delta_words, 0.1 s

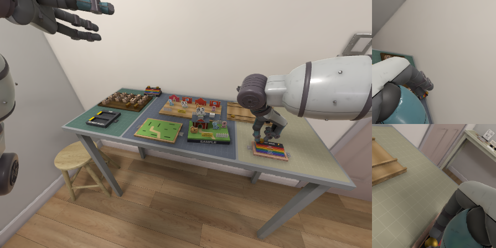R 325 403 417, 0 100 0, 100 0 2, 6, tips 22 39 153, 24 76 155, 9 55 84. L -228 8 443, 72 21 66, 69 -33 -64, 119, tips 21 14 152, 30 -130 154, 6 -130 154. Base. Camera 454, 0 62 79, 100 0 0

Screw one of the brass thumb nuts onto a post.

R tipaway 0 close 2t500501500i500499500m500500500 L right 0 B500500500
